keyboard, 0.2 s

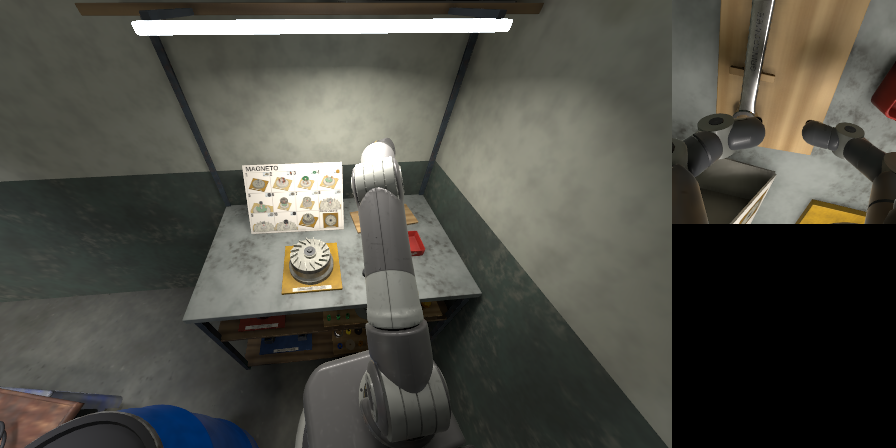R 169 671 770, 0 100 -1, 39 -1 -92, 30, tips 0 -28 158, 30 124 157, 0 25 160, -30 124 157. Camera 752, 0 70 71, 100 0 0

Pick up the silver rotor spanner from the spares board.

> d30 f8 w30 e5
